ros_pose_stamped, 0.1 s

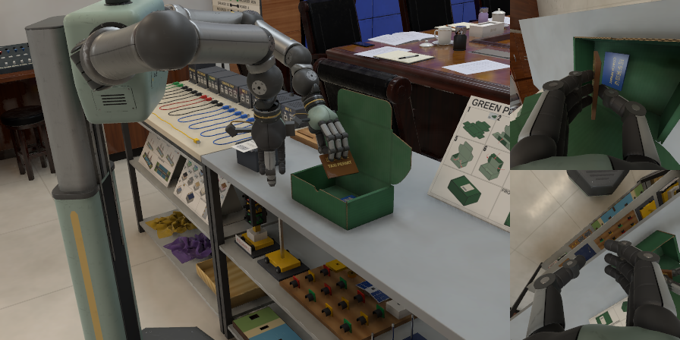R 417 -216 212, 0 18 -98, 0 98 18, 28, tips 0 -24 145, 23 23 146, 0 22 147, -23 22 146. L 578 44 148, 30 -59 -75, -44 61 -66, 3, tips 0 11 145, 23 -10 147, 0 -10 147, -23 -9 147. Base. Camera 484 -1455 738, -8 92 -38, 100 6 -7
right_pose: {position: {x: 0.4168, y: -0.2159, z: 0.2123}, orientation: {x: -0.001, y: 0.996, z: 0.090, w: 0.001}}
right_gripper: {position: 0.0283}
right_thumb: {thumb_x: 0.0000, thumb_y: -0.0237, thumb_z: 0.1445}
right_index: {index_x: 0.0230, index_y: 0.0225, index_z: 0.1462}
right_middle: {middle_x: 0.0000, middle_y: 0.0223, middle_z: 0.1469}
right_ring: {ring_x: -0.0230, ring_y: 0.0220, ring_z: 0.1463}
left_pose: {position: {x: 0.5783, y: 0.0444, z: 0.1475}, orientation: {x: -0.270, y: 0.895, z: -0.348, w: 0.065}}
left_gripper: {position: 0.0027}
left_thumb: {thumb_x: 0.0000, thumb_y: 0.0107, thumb_z: 0.1446}
left_index: {index_x: 0.0230, index_y: -0.0098, index_z: 0.1468}
left_middle: {middle_x: 0.0000, middle_y: -0.0097, middle_z: 0.1466}
left_ring: {ring_x: -0.0230, ring_y: -0.0094, ring_z: 0.1467}
base: {forward: 0.0000, left: 0.0000, turn_left: 0.000}

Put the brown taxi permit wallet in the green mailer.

right_pose: {position: {x: 0.4169, y: -0.2161, z: 0.2121}, orientation: {x: -0.001, y: 0.996, z: 0.090, w: 0.001}}
right_gripper: {position: 0.0279}
right_thumb: {thumb_x: 0.0000, thumb_y: -0.0232, thumb_z: 0.1442}
right_index: {index_x: 0.0230, index_y: 0.0229, index_z: 0.1456}
right_middle: {middle_x: 0.0000, middle_y: 0.0222, middle_z: 0.1469}
right_ring: {ring_x: -0.0230, ring_y: 0.0215, ring_z: 0.1457}
left_pose: {position: {x: 0.5926, y: 0.0264, z: 0.1112}, orientation: {x: -0.283, y: 0.873, z: -0.389, w: 0.084}}
left_gripper: {position: 0.0000}
left_thumb: {thumb_x: 0.0000, thumb_y: 0.0026, thumb_z: 0.1415}
left_index: {index_x: 0.0230, index_y: -0.0038, index_z: 0.1446}
left_middle: {middle_x: 0.0000, middle_y: -0.0039, middle_z: 0.1445}
left_ring: {ring_x: -0.0230, ring_y: -0.0029, ring_z: 0.1439}
base: {forward: 0.0000, left: 0.0001, turn_left: 0.000}
